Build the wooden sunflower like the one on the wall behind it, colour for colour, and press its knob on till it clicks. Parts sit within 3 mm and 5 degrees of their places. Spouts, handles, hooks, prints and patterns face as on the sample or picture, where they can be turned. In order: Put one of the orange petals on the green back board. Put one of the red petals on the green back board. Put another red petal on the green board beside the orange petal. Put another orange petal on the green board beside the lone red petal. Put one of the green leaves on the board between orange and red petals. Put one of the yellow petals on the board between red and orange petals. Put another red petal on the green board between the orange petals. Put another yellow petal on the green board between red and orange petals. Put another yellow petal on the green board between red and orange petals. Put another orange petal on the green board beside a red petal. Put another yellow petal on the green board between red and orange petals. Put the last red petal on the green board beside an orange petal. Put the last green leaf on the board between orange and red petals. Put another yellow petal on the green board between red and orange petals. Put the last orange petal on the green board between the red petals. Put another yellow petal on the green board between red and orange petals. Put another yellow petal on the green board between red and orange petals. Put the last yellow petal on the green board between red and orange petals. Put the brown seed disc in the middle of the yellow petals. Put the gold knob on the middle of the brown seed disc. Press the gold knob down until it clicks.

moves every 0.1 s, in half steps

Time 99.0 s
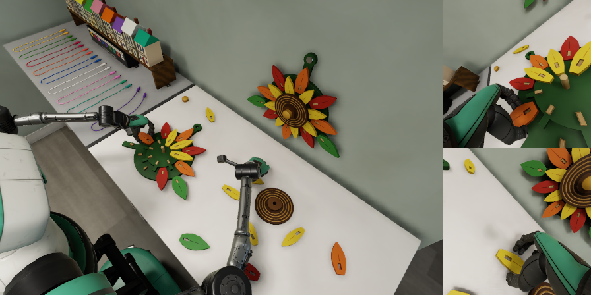C552 R526708380500600501547499588046t515516624i524577625m506577625r490540566l478540559e501657274 L414704426502600500438501422038t514484624i524431625m506431625r490457556l478458551e315645387

Rt502502500 L501500502
hold
Rt501506500i499494500m501495500 L500502500t501493499i500503499m500503499
R499508498t500511500i499489500m501489500 L500504500t500499500i500499500m500501500
Rt500512500i500488500m500488500 L500506500t500501500m500499500
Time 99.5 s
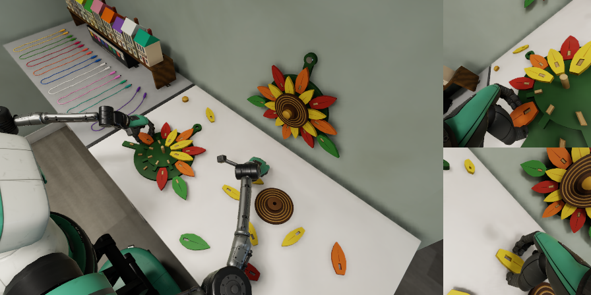C552 R526708379500600501547499588039t515518625i524571625m506572625r490540566l478540559e501657274 L414705426501600501438501422039t515485624i524430625m506430625r490457556l478458551e315645387

Rt500512500i500495500m500495500 Lt500502500i500498500m500498500
Rt501502500 L501498502t500502500i500498500m500498500
Rt501507498i499498499m500498499r500500499 L501492502t500503500i500497500m500497500
R503504501t502511497i499495498m500495498r500500497l501500498 L503486501t500507500i500489500m500490500r500501502l500502503
R502490499t502514497m500495498 L503484501t500504500r500502506l500501503
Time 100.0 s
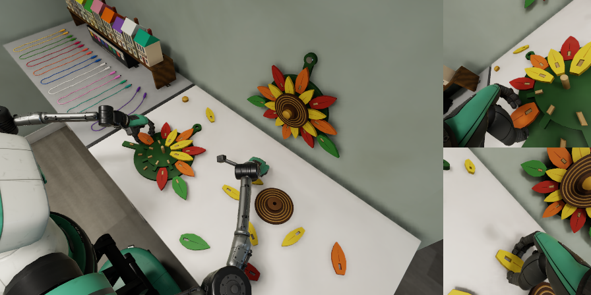C552 R526708379500600501547500588032t514520624i523567625m506568625r490540565l479540559e501657274 L414704426501600500438501422049t514489624i524425625m506425626r490458557l478458551e315645387

R500470500502502499500i500495499r500500497l501500497e509484495 L500478500t501500500i500493500r500501505l501502506
R497446499502504499500i500494499m499494498r500500497e511474496 L499468498500502500500l500501504
R480438502500508500500t501512498l501500498 L495466496500508500500m500499500r500500502l500500503
R458444504500514500500r500500497l500500498 L490472494500516500500t500499500r500500502l500500502
R429462510500518500500 L485484490500522500500r500500502
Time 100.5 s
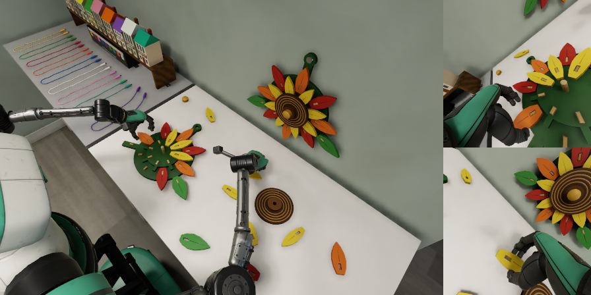C552 R522697380500600501552499585031t515521624i524567625m506568625r490540561l479540555e503653273 L414697425501600501433501426056t515489624i524418625m506418626r490459563l478460557e313641386

R407476511500520500500m500494498r500501497l500500498 L480492486500524500500r500500502
R392488513500520500500 L476496484500524500500r500500502l501500501
R385496514500520500500r500501498l500501498 L474496483500524500500
R385500514498520501500e476504547 L474496483500524500500r500501501
R385500514498520501500e473502553 L475496482500524500500r500501501l500501501
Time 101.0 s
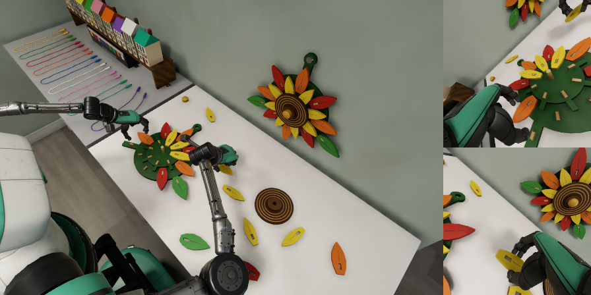C552 R495694383500600501567499575031t515521624i524567625m506568625r490541557l478540552e499654281 L408696421501600501418501442056t515489624i524418625m506418626r490459565l479460559e308629382

R385498514500520500500t500512498r500501499l500501499e466504557 L475498482500522500500
R384500513500520500500 L475498482500522500500
R387500513498520501500 L476496484500524500500
R387502513498522501500r499502499 L477496485500524500500
R392506513498522501500 L482498490500522500500
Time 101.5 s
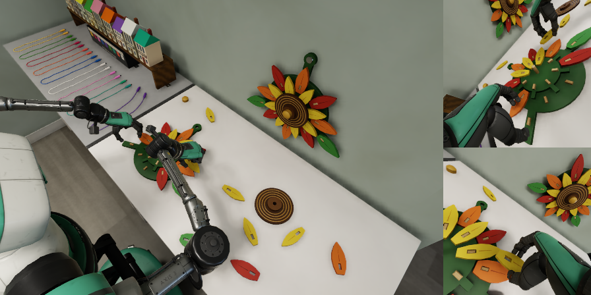C552 R465694387500600501579499561031t514521624i524566625m506568625r490542556l478541551e487657297 L402695416501600501408501461056t515489624i524418625m506418626r490460566l479461560e305619377

R398516512500520500500e436508557 L486498492500520500500
R417522509500518500500e446500546 L491500493500514500500
R441520507500516500500e459490536 L496500498500508500500
R464514503498512501500e475486524
R484506500e491484512
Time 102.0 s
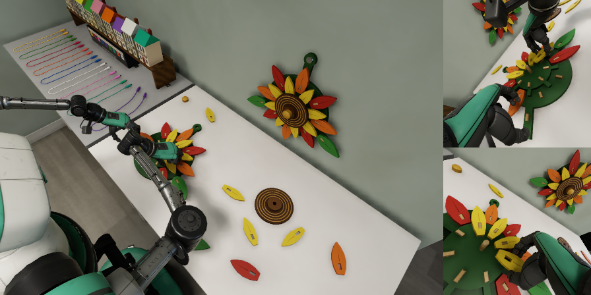C552 R446698389500600500588500548031t514521624i524566625m506568625r490543556l478542551e475656308 L400695415501600501404501472056t515489624i524418625m506418626r490460566l479461560e304618376

R496502500500502500500e499488505
hold
hold
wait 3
R500500500t502512498i499494499
R501502502e503490501
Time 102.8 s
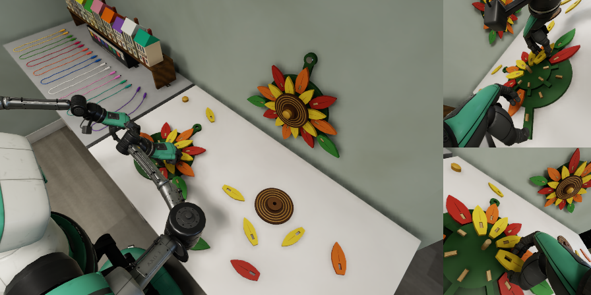C552 R446699389500600500588500547031t514521624i524566625m506568625r490543556l478542551e475655309 L400695415501600501404501472056t515489624i524418625m506418626r490460566l479461560e304618376

R501506502e504484502
R503506501500502500500e504486502
R502508499e503496501
R500508500
R500508500
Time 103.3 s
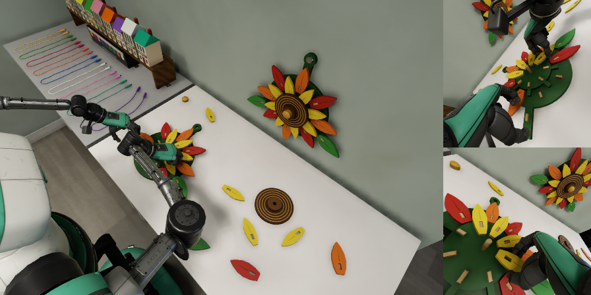C552 R446701390500600500589500546031t515521624i524566626m506568625r490543556l478542551e475652309 L400695415501600501404501472056t515489624i524418625m506418626r490460566l479461560e304618376

R500508500
R500506500
hold
hold
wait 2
R500504500t501506499i499497499m500497499 Lt500502500i500498500m500498500
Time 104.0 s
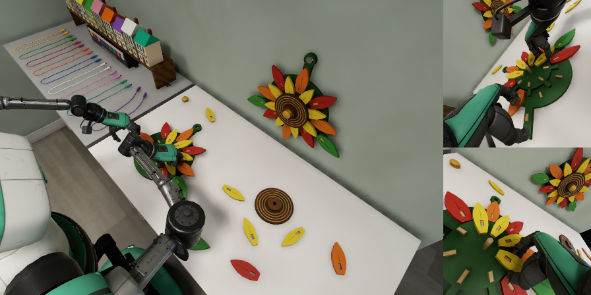C552 R446702390500600500589500546031t515521624i524566626m506568625r490543556l478542551e475653309 L400695415501600501404501472056t515489624i524418625m506418626r490460566l479461560e304618376

R500506500t499500500i500499500m500499500
Rt500499500i500501500m500501500 Lt500501500
Rt500499500i500502500m500502500 L501498497
R499488498t500499500i500503500m500503500 L503496494500508500500
R501476497t500498500i500504500m500503500 L509492488500518500500
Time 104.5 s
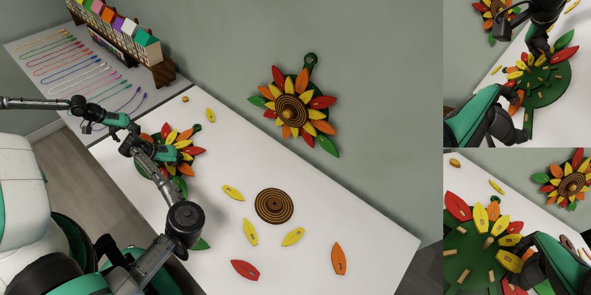C552 R446703390500600500589500546035t514519625i524568626m506569625r490543556l478542551e475653309 L400695415501600501404501472059t515490624i524416625m506416625r490460566l479461560e304618376

R503462498t501493500i500511500m500509500r500498504l500499502e510470501 L521492473500528500500
R506458494500498500500i500511500m500510500r500499504l501497503e518456499 L533492457500534500500
R515464482500494500500t501497500r500498507l501498505e531466486 L544494444500538500500
R525478464500490500500l501499503e546484468 L550496435500540500500
R541488448500488500500r500500503 L553498432500540500500
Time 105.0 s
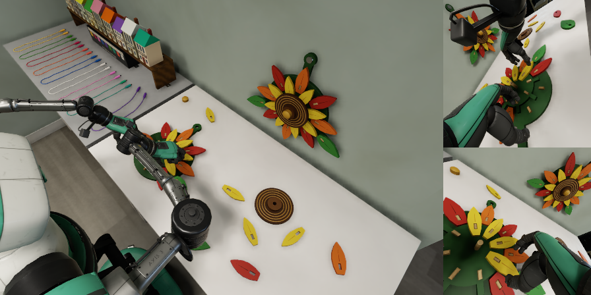C552 R449694386500600501587499550052t515513625i524580626m506580625r490541563l479539556e481646306 L409693403501600501400501504059t515490624i524416625m506416625r490460566l479461560e306626381

R549494438500488500500r500500502l500500502 L550498431498538501500
R553498432500488500500r500500502 L550500431498538501500
R554500431500488500500r500500502e562496424 L551500433500540500500
R554500431498488501500r500500502l501500502e557492420 L551500433500540500500
R554500431498488501500e552492416 L551500433500540500500
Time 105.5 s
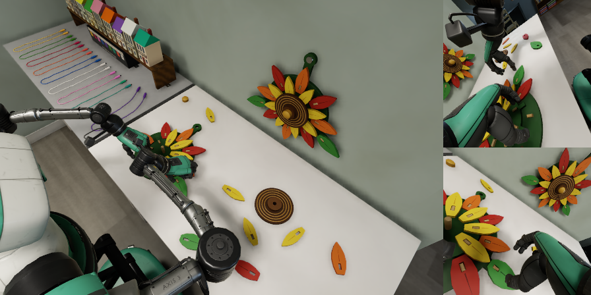C552 R462693369500600501581499559052t515513625i524580626m506581625r490541565l478539558e498646288 L421693386501600501408500538059t515490624i524416625m506416625r490460566l479461560e316644388

R554500431498488501500e546494412 L551500433500538500500
R554500431500490500500 L551498433499538498500e572558520
R553498432500490500500e531502403 L548498432497538499500e577548517
R552498430500488500500 L548500432498538501500e583544514
R553500429497488499500 L548500432500538500500
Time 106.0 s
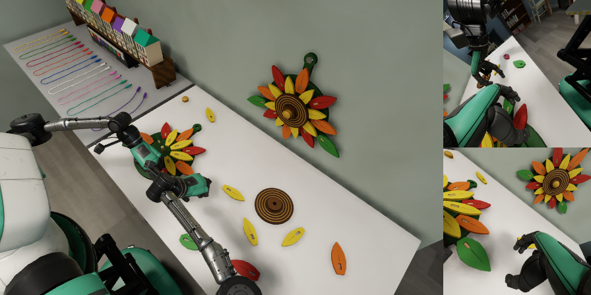C552 R476693350500600502574499567052t515513625i524580626m506581625r490541566l479539559e507645262 L434693368501600500426501567059t515490624i524416625m506416625r490460566l479461560e336660393

R554498431500488500500 L551498433500540500500
R554500431500488500500 L549500434500540500500
R554500431500488500500 L549500434500538500500
R554500431498490501500 L549500434499538498500
R554500431498490501500 L549500434499538498500
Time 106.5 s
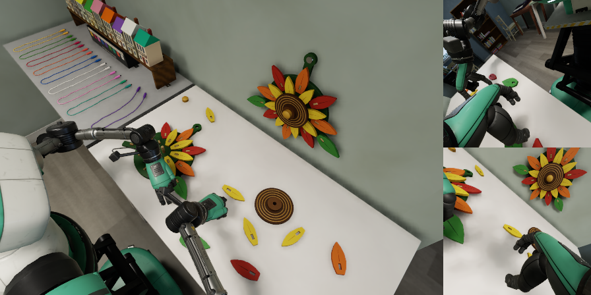C552 R490693332500600501567499575052t515513625i524580626m506581625r490541566l479539559e507641234 L447693351501600500454501589059t515490624i524416625m506416625r490460566l479461560e360668392

R554500431500488500500 L549500434500538500500
R553500429500488500500 L549498434500538500500
R553500429500488500500 L549498434500538500500
R554500431500488500500 L549500434500538500500
R554500431500490500500 L550502435499538498500e588488464
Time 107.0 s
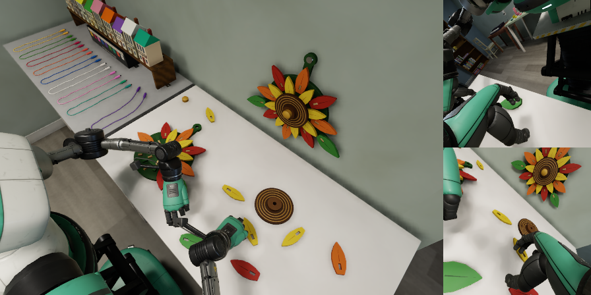C552 R504693314500600501558499581052t515513625i524580626m506581625r490541566l479539559e496635208 L460693333500600499488501599059t515490624i524416625m506416625r490460566l479461560e385669385

R553504432500490500500 L548504436499538498500
R548512436500488500500 L544512441499538498500
R543518442500488500500 L540518446500536500500
R535520456500490500500 L530520461502532499500
R522518471500492500500e484500484 L521516473501528497500
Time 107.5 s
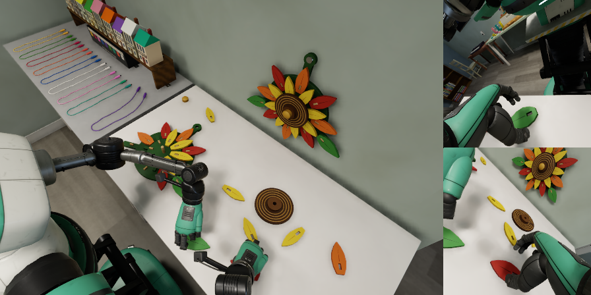C552 R515696299500600502551499586052t515513625i524580626m506581625r490541566l479539559e485630196 L470696319500600499518501598059t515490624i524416625m506416625r490460566l479461560e405665373

R510512485 L511510487499518498500
R504504495499498498500 L504504495
L500502500
hold
hold
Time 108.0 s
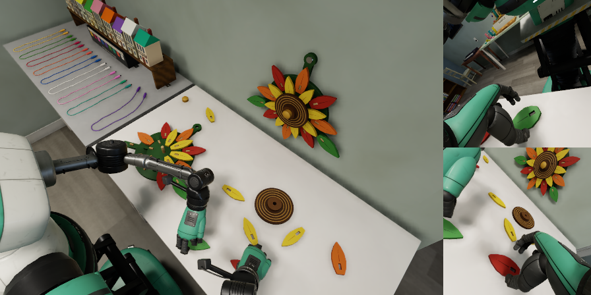C552 R518698297500600501548499588052t515513625i524580626m506581625r490541566l479539559e484631195 L472698317500600499529501596059t515490624i524416625m506416625r490460566l479461560e407665370

hold
hold
R498510501 L499508498
R499522498501498502500 L498520497500502500500
R499536498 L498534497
R499542498 L498540497
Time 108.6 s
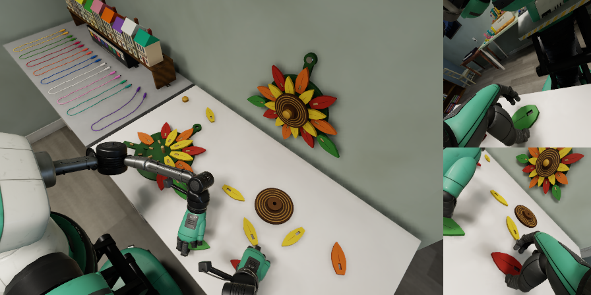C552 R517704297499600502547499588052t515513625i524580626m506581625r490541566l479539559e485631196 L472703316500600499530501595059t515490624i524416625m506416625r490460566l479461560e407666369

R499538498 L499538498502500499500
R499530498 L500528500
R498518501 L498516501
R500508500 L497508499
L500504500
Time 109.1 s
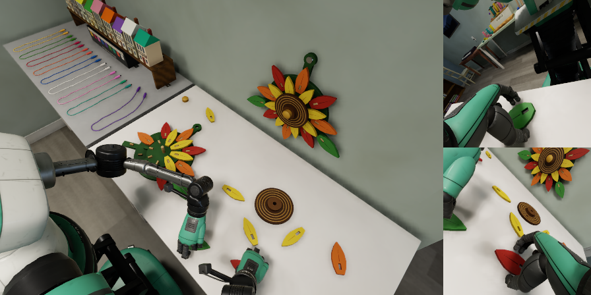C552 R517708297500600502547499588053t515513624i524580626m506581625r490541566l479539559e486632197 L472708316501600499530501596059t515491624i524416625m506417625r490460566l479461560e406669369

Lm500499500
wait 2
R502508499t500506500i500494500m500495500 L500506500t500494500i500506500m500505500
Rt500511500i500489500m500489500 Lt500488500i500511500m500511500
Rt500512500i500488500m500488500 Li500512500m500512500
R502510499t501512500i500494500m500494500 Lt500488500i500511500m500505500
R502510499t501505500m500499500 Lt500501500i499506500m500499500
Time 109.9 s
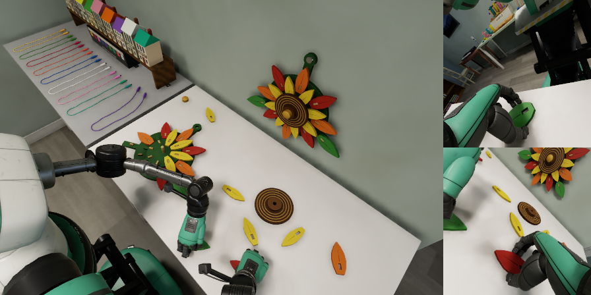C552 R517708297500600501547499588040t514516625i524570626m506571625r490541566l479539559e486632197 L472708316501600499530500596046t515486625i524425626m506424625r490460566l479461560e406669369

R502508499t501505499i500498499m500498499r500500499 L501506502t500497499i499501499m500502499
R502498499t501510498i499495498m500496498r500500497l500500498 L501496502t501493499i499503499m500505499r500500498l500499498
R502482499t501513498i499494498m500494498l501500497 L502480503t501487499i499505499m500507499r500500497l501500497
R499456503r500500497 L499454503500496500500t501488499l501499497
R492438507500498500500i499494499m500494499r500500497l501501497 L494438506500490500500t500487498i500506499m500507498r500500497l501499497e498478520
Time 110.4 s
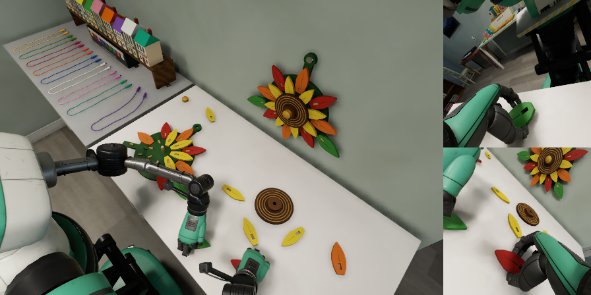C552 R518706297499600501547499588038t515517624i524570625m506571625r490541564l479539557e485631196 L472705316500600499529500596045t515485624i524426625m506425625r490460564l479461557e406668369

R477438520500494500500r500500497 L480440517500478500500r500500497
R461450537500490500500r500500497l500500498 L464452533500468500500r500500497l500500498
R443466557500488500500i500494499r500500497l500500498 L448468549498462501500r500500497l500500498
R429482568500488500500 L438482560498460501500
R423492574500490500500t501513498r500501497l500501498 L432494566499460503500r500499497l500499498
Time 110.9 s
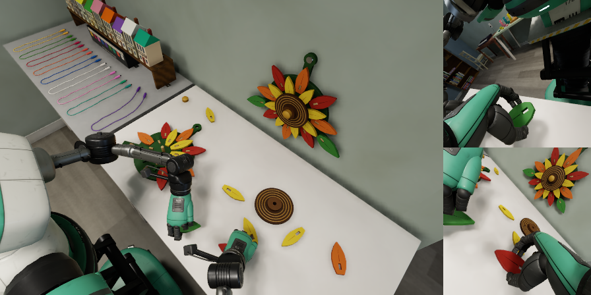C552 R508694306499600501541499591038t514517624i524569625m507570625r490540559l479540554e490633201 L464693324501600500505500600045t515485624i524426625m506425625r490460559l479460554e392668382

R421498575500490500500 L429498565501460502500
R421498575500488500500 L429500565500462500500
R423500574500488500500r500501499l500501499e550522584 L430500567500462500500r499499499l500499499
R423500574502490499500e545518592 L432500566498462501500
R423498574502490499500 L432498566499460503500
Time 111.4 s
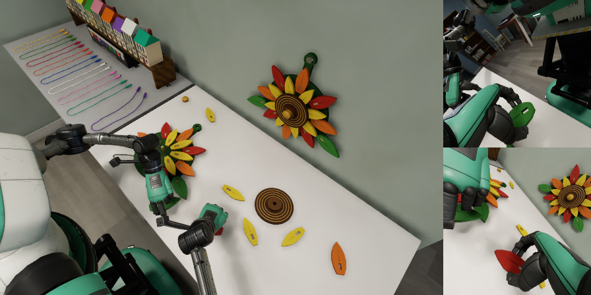C552 R486693327500600501531499595038t515517624i524569625m507571625r490542557l478541551e503639221 L444693344501600500466501594045t515485624i524426625m506425625r490458557l478458552e362669392

R420498573501488502500r499501499 L430498567501460502500r500499499l500500499
R420500573501488502500 L430500567500460500500
R423500574500490500500 L432500566500462500500
R423498574502490499500e505514618 L432500566500462500500
R423498574502488499500 L431500569501460502500
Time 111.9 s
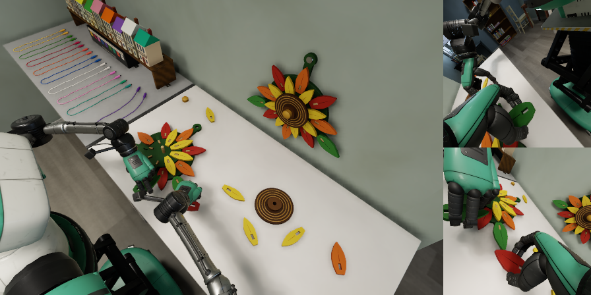C552 R466693346499600501521499598038t515517624i524569625m507571625r489543556l478541551e508644250 L426693361501600500435501576045t515485624i524426625m506425625r490458556l478458551e330658391

R422500572500488500500 L430500570501460502500
R422500572500488500500 L430500567500460500500
R422498572502490499500e470508606 L430500567500460500500
R423498574503490501500e464504600 L430498570500460500500
R423498574503488501500e457502595 L429498572501460502500e452382442
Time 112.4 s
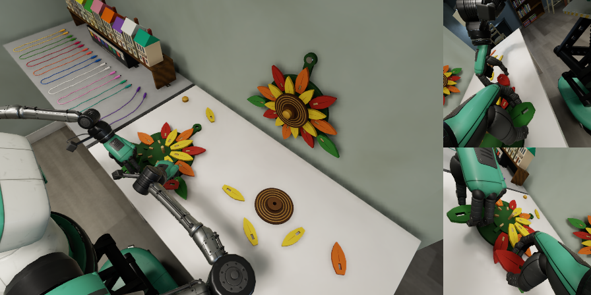C552 R445693366500600501511499599038t515517624i524569625m507571625r489543556l478541551e502647279 L408693378501600500412501548045t515485624i524426625m506425625r490458556l478458551e307627381

R423500574500488500500e451504590 L428500571503460501500e464406440
R422498572500490500500e444502586 L430500570502460499500
R422498572502490499500e440502580 L429500568500460500500
R423500574503488501500e434500574 L429500568500460500500
R423502574501488502500 L429500568501460502500
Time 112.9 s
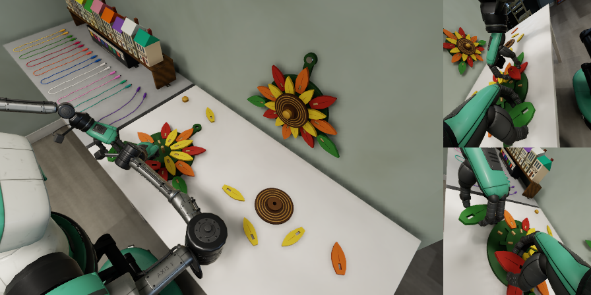C552 R425693385500600501501499600038t515517624i524569625m507571625r489543556l478541551e487647301 L390693397501600501401501514045t515485624i524426625m506425625r490458556l478458551e300609367

R426506572501490502500t501512498i499495499m499493497 L431500564501460502500
R430514567502490499500 L435502559500460500500
R438522560502490499500 L443506552500462500500
R452524545503490501500 L456508540500466500500
R471522529503492501500 L470508527501470502500
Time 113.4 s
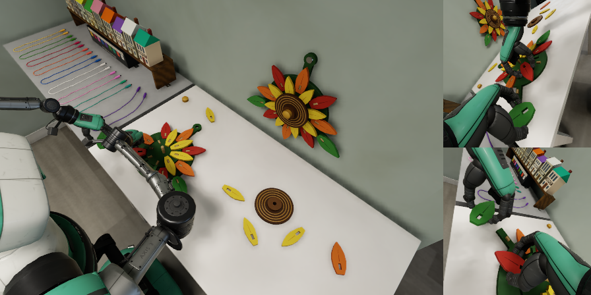C552 R408696400500600500493500600038t515517624i524569625m506570625r489543556l478541551e469649314 L376694410501600500402501483045t515485624i524426625m506425625r490458556l478458551e297604359

R489514516503494501500 L487504513503482501500
R497504506 L496500505
L500500500500498500500
R500500500
hold
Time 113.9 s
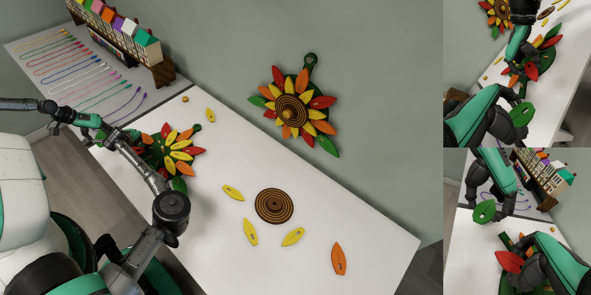C552 R406699403499600501489499599038t515517624i524569625m506570625r489543556l478541551e466650315 L373695413501600501404501471045t515485624i524426625m506425625r490458556l478458551e298602359

hold
hold
hold
R500504500497502499500 L500498500
R498508501497504499500t499512498m500494498e494494506
R498514501497506499500
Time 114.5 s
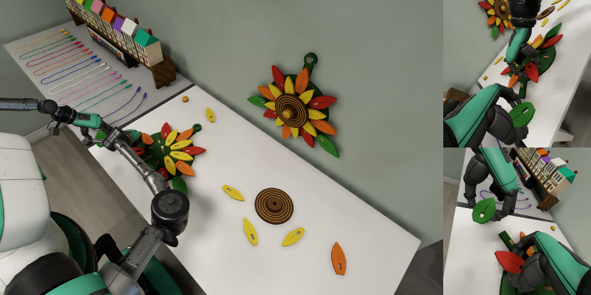C552 R405700404500600500491500600038t514517624i524569625m506570625r489543556l478541551e466650315 L373695413501600501404501471045t515485624i524426625m506425625r490458556l478458551e298602359

R499516503
R500516500500502500500
R500514500
R500510500
R500508500
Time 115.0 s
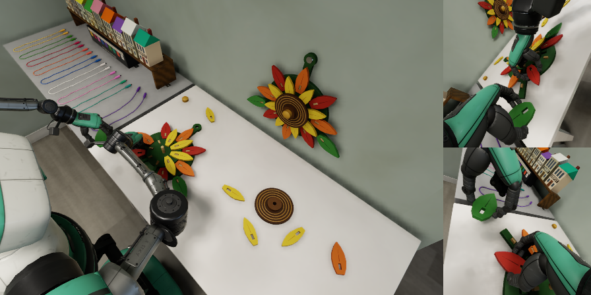C552 R405704404500600500492500600038t514517624i524569625m506571625r489543556l478541551e465651316 L373695413501600501404501471045t515485624i524426625m506425625r490458556l478458551e298603359

R500506500
hold
R502504499
hold
hold
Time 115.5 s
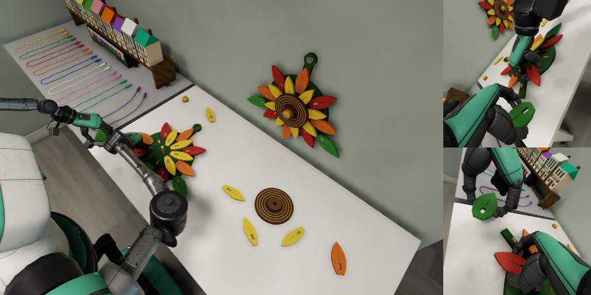C552 R405704404500600500492500600037t514517624i524569625m506570624r489543556l478541551e464651316 L373695413501600501404501471045t515485624i524426625m506425625r490458556l478458551e298603359

hold
R500502500
R497502499
hold
R501500497
hold
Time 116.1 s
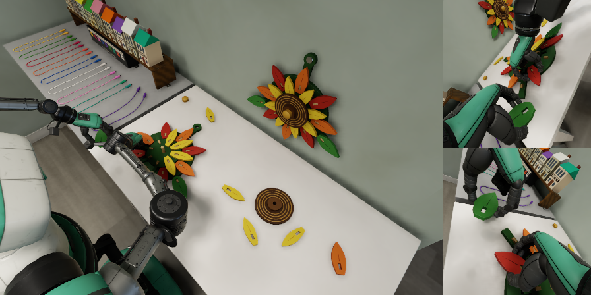C552 R405705404500600500492500600038t514517624i524569625m506571625r489543556l478541551e464651316 L373695413501600501404501471045t515485624i524426625m506425625r490458556l478458551e298603359

R502498499
Rt502512498
R500500500
hold
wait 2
R500502500t500506499i500497499m500496499
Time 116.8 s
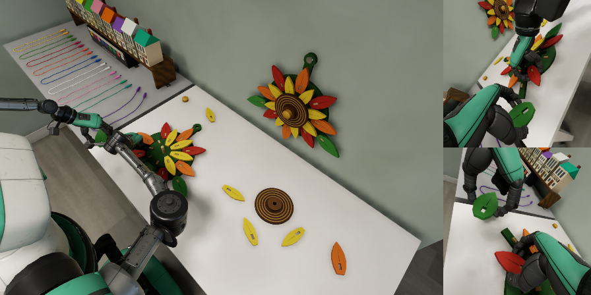C552 R405705404500600500492500600038t514517624i524569625m506571625r489543556l478541551e464651316 L373695413501600501404501471045t515485624i524426625m506425625r490458556l478458551e298603359

R500504500t499500500i500499500m500499500
R500504500t500499500i500501500m500501500
Rt500499500i500502500m500502500
Rt501499500i500503500m500503500
Rt500498500i500503500m500503500 Le488518495
